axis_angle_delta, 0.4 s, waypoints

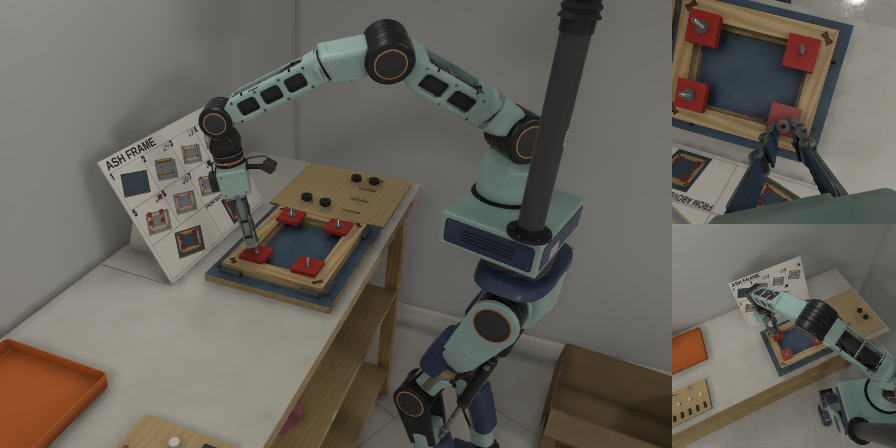R 441 401 85, -12 -14 -98, -72 70 0, 22. Base. Camera -371 1191 772, 51 -70 -50, -80 -61 4

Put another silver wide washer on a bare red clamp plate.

position: -0.3 -0.4 -0.6; rotation: -0.71 0.70 -0.01 5.4; gripper: 1.8
base: 0.0 0.0 0.0
